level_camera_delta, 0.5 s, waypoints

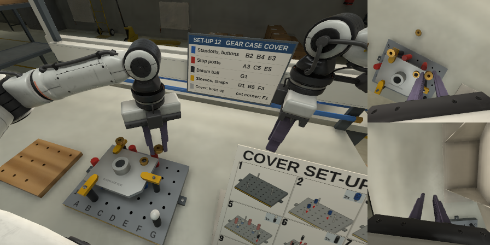R 242 330 286, 0 100 0, -51 0 -86, 27. L -75 372 299, 0 100 1, 95 0 30, 27. Base. Camera 499, 0 67 74, 100 0 0

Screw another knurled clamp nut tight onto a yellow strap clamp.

R500500500500500500500 L493490428499434499473 B500500500
